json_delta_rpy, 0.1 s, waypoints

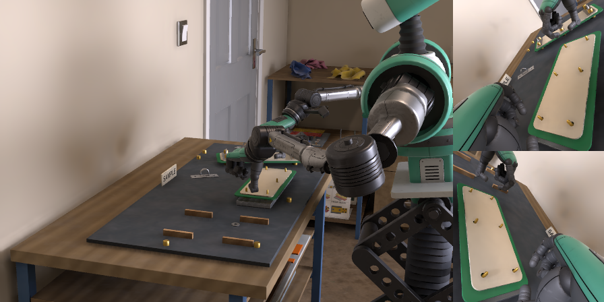R 433 -126 65, 16 19 -97, 62 75 25, 17, tips 17 24 106, 17 68 107, 7 43 74, -10 40 65, -21 39 59. L 431 130 64, 16 -19 -97, -63 74 -24, 20, tips 17 -22 106, 17 -70 107, 7 -43 74, -10 -40 65, -21 -39 59. Base. Camera -4 1742 600, 28 -92 -26, -96 -29 1

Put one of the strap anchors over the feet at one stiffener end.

{"right": {"position": {"x": 45.4, "y": -80.2, "z": 0.0}, "rotation": {"roll": -3.6, "pitch": 2.7, "yaw": 7.2}, "grip": 0.12, "thumb": {"thumb_x": 0.0, "thumb_y": 3.4, "thumb_z": 0.0}, "index": {"index_x": 0.2, "index_y": -4.4, "index_z": -0.4}, "middle": {"middle_x": 0.0, "middle_y": 0.1, "middle_z": -0.5}, "ring": {"ring_x": 0.0, "ring_y": 0.1, "ring_z": -0.6}, "little": {"little_x": 0.2, "little_y": 0.1, "little_z": 0.5}}, "left": {"position": {"x": -1.3, "y": 72.8, "z": 0.0}, "rotation": {"roll": 5.4, "pitch": 4.5, "yaw": 4.7}, "grip": 0.22, "thumb": {"thumb_x": -0.1, "thumb_y": 0.1, "thumb_z": 0.3}, "index": {"index_x": -0.2, "index_y": -0.4, "index_z": 0.2}, "middle": {"middle_x": 0.0, "middle_y": -0.1, "middle_z": 0.5}, "ring": {"ring_x": 0.0, "ring_y": -0.1, "ring_z": 0.3}, "little": {"little_x": 0.1, "little_y": 0.0, "little_z": 0.5}}, "base": {"forward": 0.0, "left": -0.3, "turn_left": 0.0}}
